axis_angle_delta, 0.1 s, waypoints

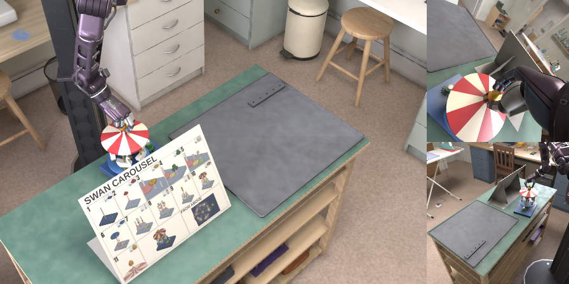R 88 -486 1013, 0 0 -100, 83 -56 1, 25, tips 13 20 105, 20 56 104, 5 58 105, -8 36 47, -18 35 43. Base. Camera 237 -1662 2197, 8 67 -74, 99 -11 0

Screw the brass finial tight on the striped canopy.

position: 0.0 0.0 0.0; rotation: 0.00 0.00 1.00 26.6; gripper: 2.7; thumb: 0.0 -0.1 -0.1; index: 0.0 0.2 0.1; middle: 0.0 0.0 0.0; ring: 0.0 0.0 0.1; little: 0.0 0.0 0.2
base: 0.0 0.0 -0.1
